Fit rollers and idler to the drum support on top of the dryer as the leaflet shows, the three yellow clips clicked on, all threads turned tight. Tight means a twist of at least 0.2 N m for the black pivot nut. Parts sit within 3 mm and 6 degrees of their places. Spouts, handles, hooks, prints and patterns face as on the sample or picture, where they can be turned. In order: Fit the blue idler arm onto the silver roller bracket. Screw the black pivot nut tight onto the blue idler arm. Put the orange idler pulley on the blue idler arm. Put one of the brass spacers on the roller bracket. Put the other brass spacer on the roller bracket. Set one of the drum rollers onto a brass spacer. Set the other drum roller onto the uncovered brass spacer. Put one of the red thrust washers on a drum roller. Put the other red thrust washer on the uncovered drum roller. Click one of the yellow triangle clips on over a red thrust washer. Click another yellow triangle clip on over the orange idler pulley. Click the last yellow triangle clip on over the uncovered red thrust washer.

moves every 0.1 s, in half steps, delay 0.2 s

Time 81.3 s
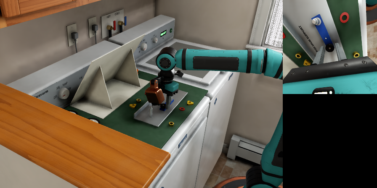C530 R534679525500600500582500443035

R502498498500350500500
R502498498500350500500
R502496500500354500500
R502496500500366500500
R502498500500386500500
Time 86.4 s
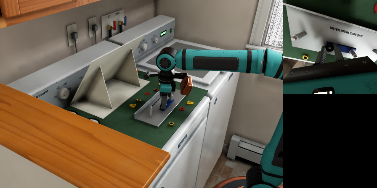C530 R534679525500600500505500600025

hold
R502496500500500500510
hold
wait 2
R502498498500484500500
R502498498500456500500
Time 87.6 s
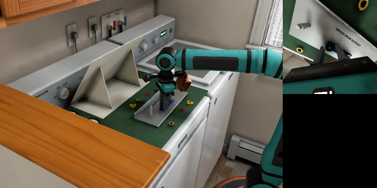C530 R534679525500600500464500593035

R502498498500352502500
R502496498500352502500
R502496500502350500500
R502498500502350500500
R502498500500350500500
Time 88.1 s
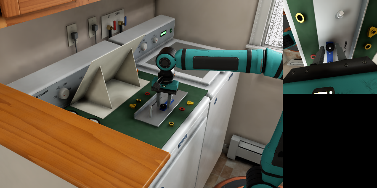C530 R534679525500600500402500520035

R502498500500350500500
R502498500500350500500
R502498498500350502500
R502498498498350502500
R502498498498352500500
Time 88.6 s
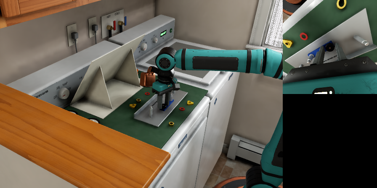C530 R534679525501600501431501427035

R502498500500352500500
R502498500500350500500
R502498500500350500500
R502498500500350500500
R502498500500350500500
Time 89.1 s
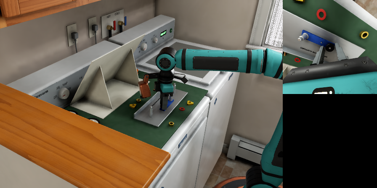C530 R534679525500600500525500403035

R502496500498350500500
R502496498498350500500
R502498498500352500500
R502498498500352500500
R502498500500350500500
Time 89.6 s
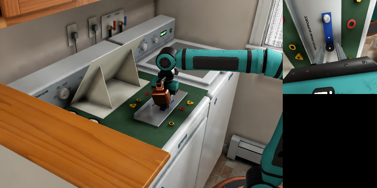C530 R534679525500600500596500470035

R502498500500350500500
R502498500500358500500
R502498498500374500500
R502498498500404500500
R502498500500442500500
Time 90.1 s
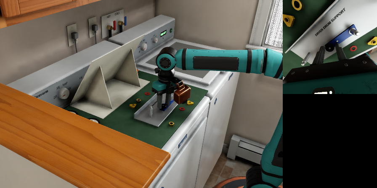C530 R534679525500600500577500564035

hold
hold
hold
hold
R502498498502500500464
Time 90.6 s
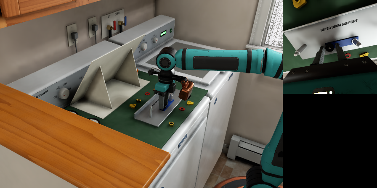C530 R534679525500600500552500586035

hold
hold
hold
R502498500500514500500
R502498500500542500500
R502498500500578498500
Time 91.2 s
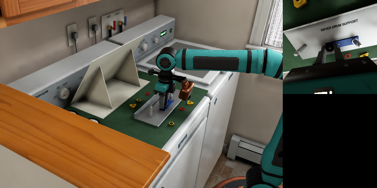C530 R534679525500600500552500586026

R502498500500608498500
R502498500500630500500
R502498500500640500500
R502498500500644500500
R502498500500646500500
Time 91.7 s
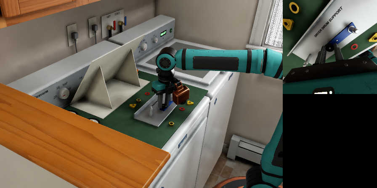C530 R534679525500600500591500541026

R502496500500646500500
R502496500500648500500
R502496500500648500500
R502496500500648500500
R502496500500646500500
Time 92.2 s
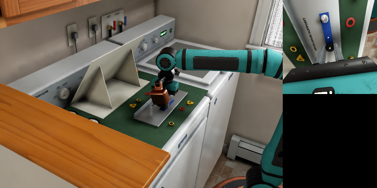C530 R534679525500600500585500447026

R502496500500646500500
R502496500500646500500
R502496500500648500500
R502496500500648500500
R502496500500648500500
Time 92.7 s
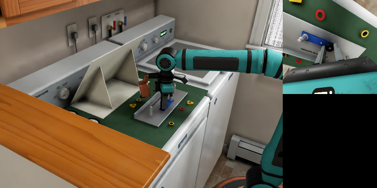C530 R534679525500600500502500400026

R502496500500648500500
R502496500500646500500
R502496500500646500500
R502496500500646500500
R502496500500648502500
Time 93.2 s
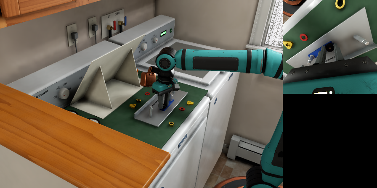C530 R534679525500600500417500445026

R502496500500648502500
R502496500500648500500
R502496500500648500500
R502496500502638500500
R502496500502624500500
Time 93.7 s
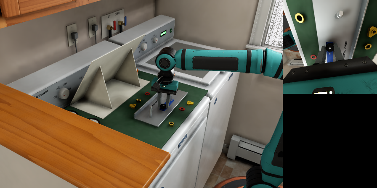C530 R534679525500600500408501540026

R502496500502596500500
R502496500500560500500
hold
hold
hold
